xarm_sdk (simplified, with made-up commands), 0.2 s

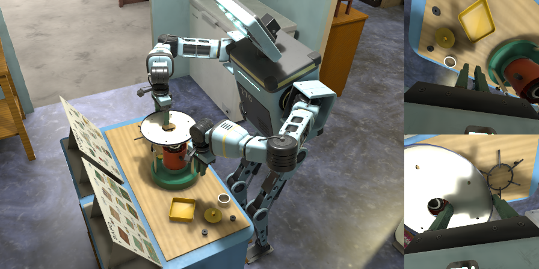R 484 -128 247, 1 0 -100, 1 -100 0, 90. L 451 188 181, 0 0 -100, 27 -96 0, 15. Base. Camera 937 1118 1247, -36 -68 -64, -89 45 2
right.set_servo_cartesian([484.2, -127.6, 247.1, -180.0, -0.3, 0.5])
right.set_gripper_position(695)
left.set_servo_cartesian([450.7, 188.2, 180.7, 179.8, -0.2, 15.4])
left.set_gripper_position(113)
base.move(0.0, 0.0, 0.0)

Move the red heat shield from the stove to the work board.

right.set_servo_cartesian([482.6, -181.7, 241.3, -179.6, -0.2, 0.4])
right.set_gripper_position(618)
left.set_servo_cartesian([452.0, 144.5, 212.5, 179.8, -0.1, 20.9])
